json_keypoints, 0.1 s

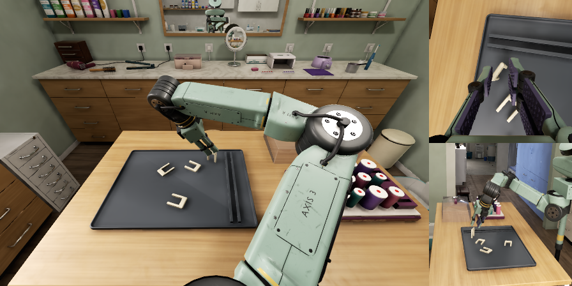R 698 23 93, 25 -42 -87, -96 -20 -18, 24. Base. Camera 241 1 474, 78 1 -63, 1 -100 0
{"arm": {"points": [667.3, 73.2, 197.4, 718.9, 27.8, 96.6, 676.5, 18.8, 88.6]}, "base": [0.0, 0.0, 0.000]}

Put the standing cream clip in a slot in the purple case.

{"arm": {"points": [686.1, 53.5, 208.3, 722.5, 20.0, 96.7, 679.0, 22.7, 90.4]}, "base": [-0.1, 0.1, 0.000]}
